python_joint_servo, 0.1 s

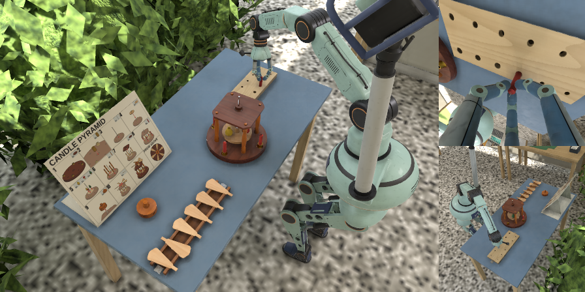R joints 26 50 62 12 79 75, 491 -211 72, -26 27 -93, -29 -94 -19, 11, tips 0 -11 147, 13 8 147, -12 7 147. Torso joints 195. Base. Camera -79 1065 1186, 34 -55 -76, -84 -54 1
arm.servo_j([0.445, 0.873, 1.089, 0.210, 1.380, 1.305])
arm.gripper.move(0.011)
arm.move_thumb(0.000, -0.011, 0.147)
arm.move_index(0.013, 0.008, 0.147)
arm.move_middle(-0.012, 0.007, 0.147)
torso.move(0.195)
base.move(0.000, 0.000, 0.000)

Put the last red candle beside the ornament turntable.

arm.servo_j([0.445, 0.870, 1.090, 0.210, 1.382, 1.305])
arm.gripper.move(0.000)
arm.move_thumb(0.000, 0.002, 0.139)
arm.move_index(-0.004, -0.002, 0.136)
arm.move_middle(0.003, -0.002, 0.136)
